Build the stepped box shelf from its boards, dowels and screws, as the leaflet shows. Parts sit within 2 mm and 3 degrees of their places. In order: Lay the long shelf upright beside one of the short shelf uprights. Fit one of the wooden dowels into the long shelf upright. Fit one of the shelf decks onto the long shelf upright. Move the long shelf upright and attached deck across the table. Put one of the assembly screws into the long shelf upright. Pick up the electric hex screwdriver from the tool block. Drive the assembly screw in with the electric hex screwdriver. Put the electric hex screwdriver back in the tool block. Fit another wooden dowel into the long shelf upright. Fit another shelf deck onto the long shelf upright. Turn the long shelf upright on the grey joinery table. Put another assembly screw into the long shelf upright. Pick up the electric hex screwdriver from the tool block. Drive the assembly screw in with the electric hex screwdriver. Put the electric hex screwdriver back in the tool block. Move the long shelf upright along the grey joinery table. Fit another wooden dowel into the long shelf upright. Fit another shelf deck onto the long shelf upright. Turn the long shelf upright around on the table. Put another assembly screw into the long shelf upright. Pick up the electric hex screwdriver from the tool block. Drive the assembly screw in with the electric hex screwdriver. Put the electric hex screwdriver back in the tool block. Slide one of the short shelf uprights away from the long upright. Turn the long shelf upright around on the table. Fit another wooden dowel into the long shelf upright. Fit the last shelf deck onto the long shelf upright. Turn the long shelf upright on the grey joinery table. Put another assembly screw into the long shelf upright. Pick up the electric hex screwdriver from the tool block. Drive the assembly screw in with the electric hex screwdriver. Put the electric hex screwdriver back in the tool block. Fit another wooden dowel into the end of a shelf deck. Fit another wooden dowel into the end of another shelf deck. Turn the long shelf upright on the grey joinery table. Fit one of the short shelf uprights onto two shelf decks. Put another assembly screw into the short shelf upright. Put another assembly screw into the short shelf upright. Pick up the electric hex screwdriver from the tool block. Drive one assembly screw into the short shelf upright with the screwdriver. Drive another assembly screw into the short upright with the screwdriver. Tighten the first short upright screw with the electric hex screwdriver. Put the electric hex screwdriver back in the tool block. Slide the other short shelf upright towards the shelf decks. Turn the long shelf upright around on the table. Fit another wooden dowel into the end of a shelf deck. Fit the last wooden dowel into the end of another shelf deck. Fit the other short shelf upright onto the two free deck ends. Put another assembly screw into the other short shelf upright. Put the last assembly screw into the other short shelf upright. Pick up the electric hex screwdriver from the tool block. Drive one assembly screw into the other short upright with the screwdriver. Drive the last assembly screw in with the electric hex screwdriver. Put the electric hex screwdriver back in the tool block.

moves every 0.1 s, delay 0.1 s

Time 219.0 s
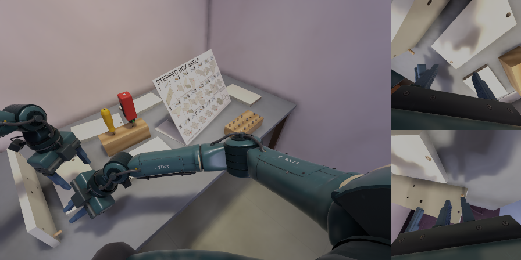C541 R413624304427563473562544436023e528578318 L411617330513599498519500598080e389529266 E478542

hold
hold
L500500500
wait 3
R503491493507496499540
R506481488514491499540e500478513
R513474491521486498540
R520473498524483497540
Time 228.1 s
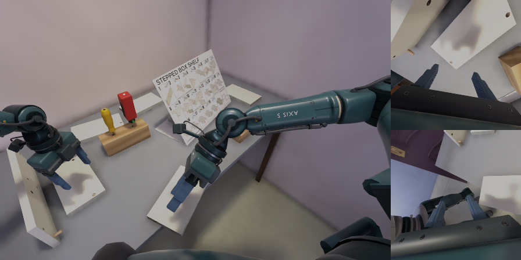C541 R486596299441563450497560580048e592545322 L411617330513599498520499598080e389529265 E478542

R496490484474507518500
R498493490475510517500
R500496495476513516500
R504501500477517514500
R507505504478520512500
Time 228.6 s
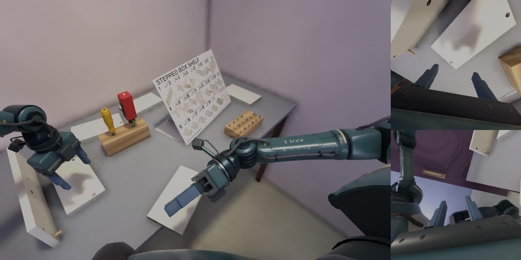C541 R485592293418515445484587546044e601560312 L411617330513599498520499598080e389529265 E478542

R512511507479522510500
R517516510480523507500
R523520511481525504500
R528524512483527500500
R534527512484527497500
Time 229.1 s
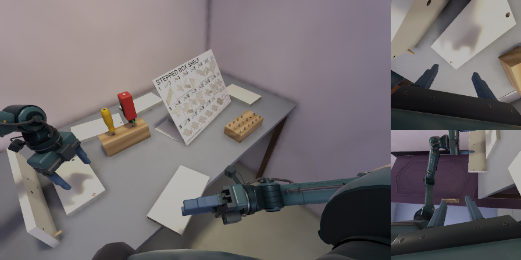C541 R494600299402489486486597518044e612569295 L411617330513599498520499598080e389529265 E478542

R537528510486525494500e518485477
R533524508489521493500
R525517505492515494500
R514509502496508497500
R505503501499503499500
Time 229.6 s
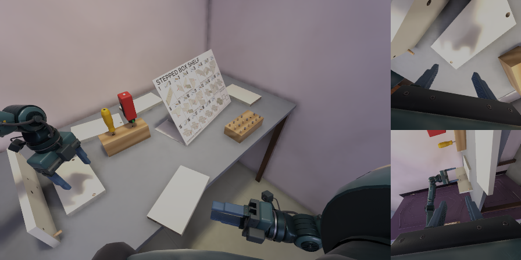C541 R510612303403499523500600501044e620562284 L411617330513599498520499598080e389529265 E478542

hold
hold
hold
hold
R499499500
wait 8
R495514502
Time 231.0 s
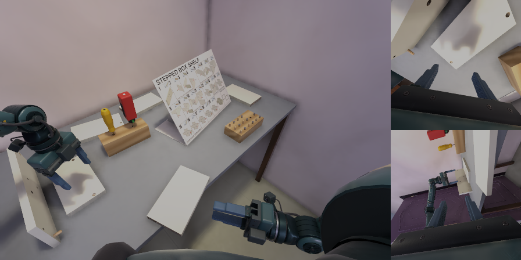C541 R511612303403500526500600500044e621562283 L411617330513599498520499598080e389529265 E478542

R490529504
R486542505
R483549507500500501500
R480546508
R479537508e474533502
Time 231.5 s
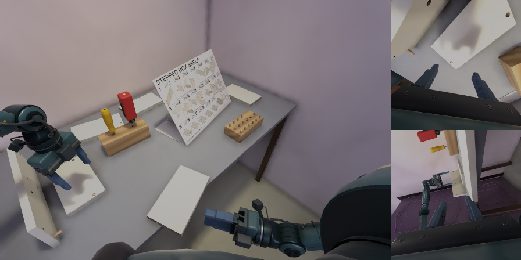C541 R505629306403499525499600500044e613578281 L411617330513599498520499598080e389529266 E478542

R477523507500501499500e479523504
R475510507
R476503507
R478501507
R481500506
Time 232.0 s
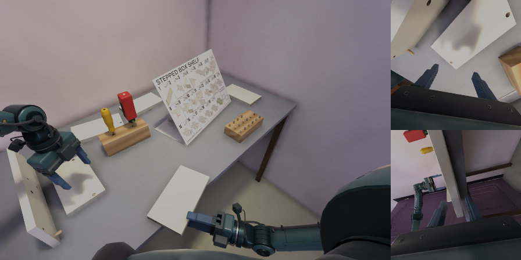C541 R493640310403499526499600500044e602591282 L411617330513599498520499598080e389529265 E478542

R485500504
R492500502
hold
hold
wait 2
R501500500
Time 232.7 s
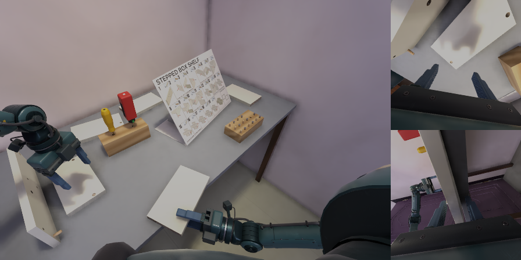C541 R486640311403499526499600500044e598594283 L411617330513599498520499598080e389529265 E478542

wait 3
R500500500500500500460
R500500500500500500460
R500500500500500500460
R500500500500500500465
hold
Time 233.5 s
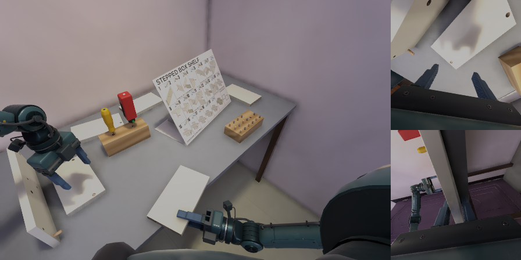C541 R486640311403499526499600500026e598594283 L411617330513599498520499598080e389529265 E478542

hold
hold
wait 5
R500490500
R500479500
R500467501
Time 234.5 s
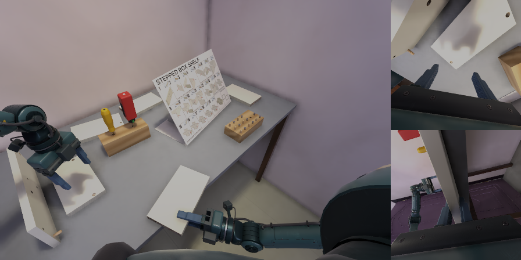C541 R486640311403500526500600500018e599594283 L411617330513599498520499598080e389529265 E478542

R500462500
R499464499
R499470499
R500483500
R500494500
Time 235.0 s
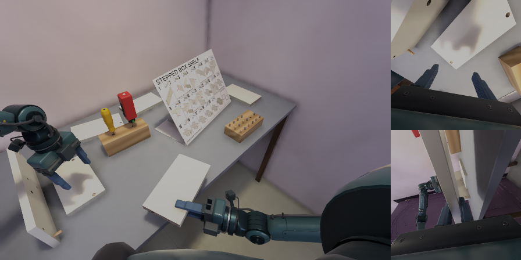C541 R486621311404500526500600499018e606588282 L411617330513599498520499598080e389529265 E478542

hold
hold
hold
R498484503509498504500 L508493492499504499460
R495467506518496509500e498495514 L514485483498510497500
R493454506525495512500e495494519 L510478472497516495500
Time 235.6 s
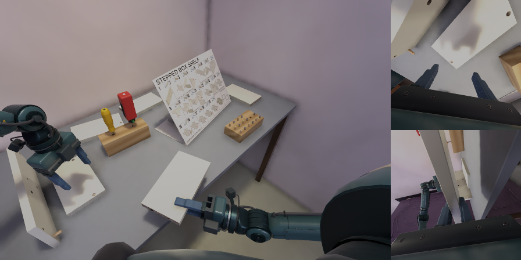C541 R486618312403497525498600504018e606587282 L412616329514599497522500598077e389528265 E478542

R491449504528493513500 L500476464497520494500
R490449500530491514500 L485478461498521494500
R490453497530489513500 L473483462499520496500
R490459494530488511500 L466488464499519498500
R489464491530487510500 L466490466500517500500
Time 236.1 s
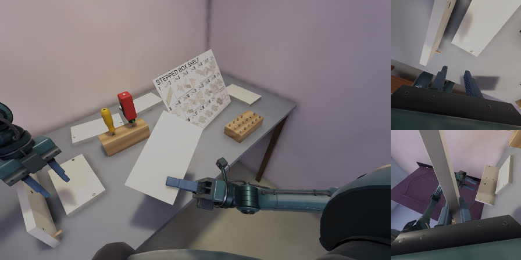C541 R482594313405468504474585546018e602584294 L410605313520597489550500586040e379523250 E478542

R488471490530486508500 L473493471500514501500
R487478489530486506500e480489530 L482495479501510502500e490505478
R487486490530485503500 L491498489500506501500e494506486
R486493491530485501500
R484500494529485498500 L500500500
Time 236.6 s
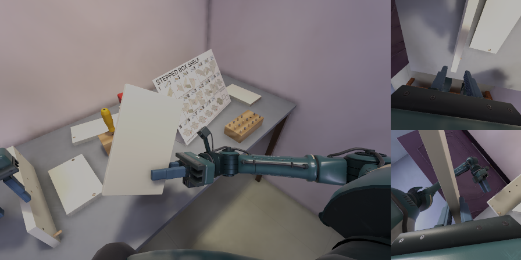C541 R475578307417467455445540573018e591579309 L397601298516598485571499570040e373524236 E478542

R483506496529485496500
R483512499529486493500
R482517503529487490500
R482521508529488488500
R481523512528489486500e462469522
